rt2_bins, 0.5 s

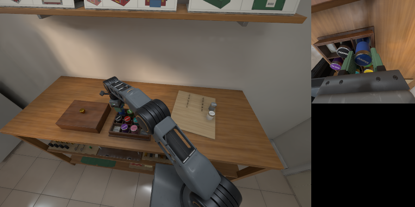R 470 467 984, 0 0 -100, 100 -1 0, 40. Base. Camera 18 177 1569, 66 8 -75, 13 -99 0

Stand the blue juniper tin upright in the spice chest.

0 129 128 101 128 128 126 105 128 128 128
